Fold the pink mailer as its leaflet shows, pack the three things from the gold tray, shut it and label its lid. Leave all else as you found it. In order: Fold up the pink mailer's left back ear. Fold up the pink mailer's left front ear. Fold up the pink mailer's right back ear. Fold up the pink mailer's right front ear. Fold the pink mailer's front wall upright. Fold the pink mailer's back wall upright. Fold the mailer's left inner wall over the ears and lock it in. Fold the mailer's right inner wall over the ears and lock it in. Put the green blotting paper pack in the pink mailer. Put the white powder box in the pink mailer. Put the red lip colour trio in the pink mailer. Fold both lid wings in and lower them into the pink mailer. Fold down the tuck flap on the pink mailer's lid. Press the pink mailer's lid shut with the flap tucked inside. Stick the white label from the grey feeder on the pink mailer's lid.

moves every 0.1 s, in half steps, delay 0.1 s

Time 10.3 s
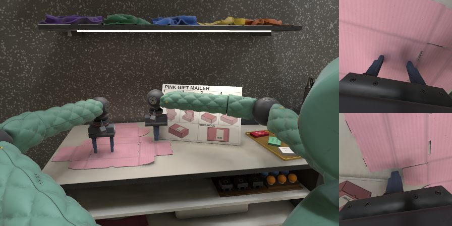C519 R480629508500600500401500487000e599575464 L421629477500600500401500487063e396562353

R487502498
R485486497
R485468497500500503500
R484454496498500516500
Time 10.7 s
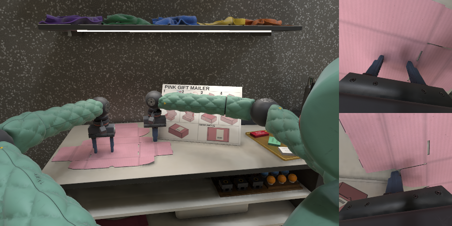C519 R477628508500600500401500487000e596574463 L421629477500600500401500487063e396562353

R476452495496500529500
R465458494494500535500
R451466492495500534500
R441478492498500513500
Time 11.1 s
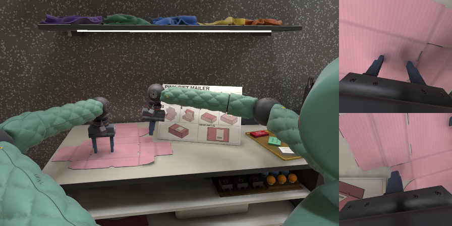C519 R470619507479598497403479487000e600577464 L421629477500600500401500487063e396562353

R435494490501500491500
R435510488505500476500
R441520490505500469500
R454528492504500474500
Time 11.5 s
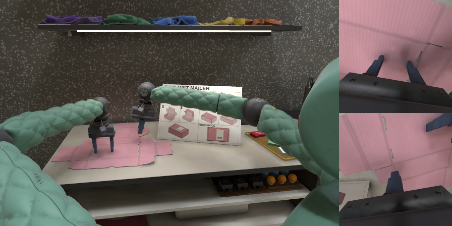C519 R458618505484599498402484487000e585574461 L421629477500600500401500487063e396562353

R470534493504500481500
R487532498503500490500
R494522498501500496500
R498516499
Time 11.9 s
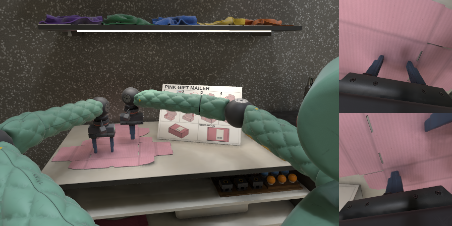C519 R450625504499600500401499487000e568574456 L421629477500600500401500487063e397562353

R500510497
hold
R503492500 L501522498
R504468491 L501508498
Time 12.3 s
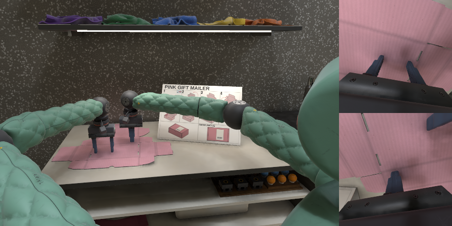C519 R449628504500600500401500487000e567575456 L421629477500600500401500487063e396562353

R504444478500500500517 L497490500500500500497
R505444459e500476497 L478474506
R505458442500500500540e506484499 L458460514500500500480
R506482430500500500540e509500501 L440462528
